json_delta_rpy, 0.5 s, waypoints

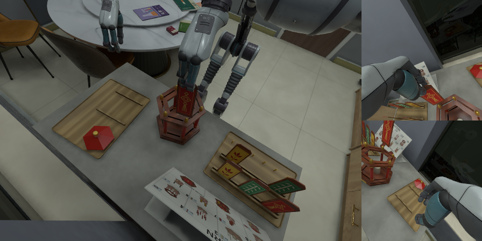R 565 -361 251, 0 0 -100, 91 41 0, 38, tips 22 29 153, 34 87 155, 9 88 155. L 673 68 386, 6 3 -100, -95 -32 -7, 0, tips 21 -47 153, 33 -65 155, 8 -67 154. Base. Camera 970 216 704, -48 -24 -85, -57 81 9

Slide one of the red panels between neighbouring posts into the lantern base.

{"right": {"position": {"x": -0.1, "y": 0.8, "z": 0.9}, "rotation": {"roll": 0.1, "pitch": -0.1, "yaw": 0.0}, "thumb": {"thumb_x": 0.0, "thumb_y": 0.1, "thumb_z": 0.0}, "index": {"index_x": -0.6, "index_y": -0.4, "index_z": -0.5}, "middle": {"middle_x": 0.0, "middle_y": 0.2, "middle_z": 0.0}}, "left": {"position": {"x": 3.9, "y": -26.3, "z": -10.9}, "rotation": {"roll": -0.2, "pitch": -0.2, "yaw": 0.1}, "thumb": {"thumb_x": 3.5, "thumb_y": -26.3, "thumb_z": -10.6}, "index": {"index_x": -3.2, "index_y": 14.3, "index_z": -6.1}, "middle": {"middle_x": -0.6, "middle_y": 10.5, "middle_z": -5.2}}, "base": {"forward": 0.1, "left": 0.1, "turn_left": 0.0}}
